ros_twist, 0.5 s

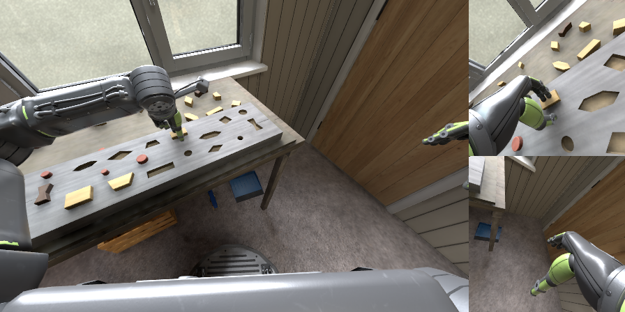R 276 -471 161, 1 0 -100, 99 -16 1, 96, tips 15 -12 123, 21 106 124, 4 106 125, -13 107 122, -28 104 102. L 480 162 78, -1 -4 -100, -89 -45 3, 34, tips 15 -21 124, 23 -69 124, 6 -69 123, -10 -41 65, -21 -39 59. Base. Head -2 51. Camera 92 -5 426, 63 -2 -78, -4 -100 0

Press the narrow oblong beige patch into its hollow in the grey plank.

right_twist: {linear: {x: 0.002, y: 0.000, z: 0.000}, angular: {x: 0.00, y: 0.00, z: 0.00}}
right_gripper: {position: 0.096}
right_thumb: {thumb_x: 0.000, thumb_y: 0.000, thumb_z: 0.000}
right_index: {index_x: 0.000, index_y: 0.000, index_z: 0.000}
right_middle: {middle_x: 0.000, middle_y: 0.000, middle_z: 0.000}
right_ring: {ring_x: 0.000, ring_y: 0.000, ring_z: 0.000}
right_little: {little_x: 0.000, little_y: 0.000, little_z: 0.000}
left_twist: {linear: {x: 0.002, y: 0.000, z: 0.031}, angular: {x: -0.01, y: 0.01, z: -0.01}}
left_gripper: {position: 0.044}
left_thumb: {thumb_x: -0.001, thumb_y: 0.002, thumb_z: 0.000}
left_index: {index_x: 0.002, index_y: -0.010, index_z: 0.003}
left_middle: {middle_x: 0.001, middle_y: -0.012, middle_z: 0.003}
left_ring: {ring_x: 0.000, ring_y: 0.002, ring_z: 0.001}
left_little: {little_x: 0.000, little_y: 0.000, little_z: 0.000}
cmd_vel: {linear: {x: 0.000, y: 0.000}, angular: {z: 0.000}}
head: {pan: 0.00, tilt: 0.00}
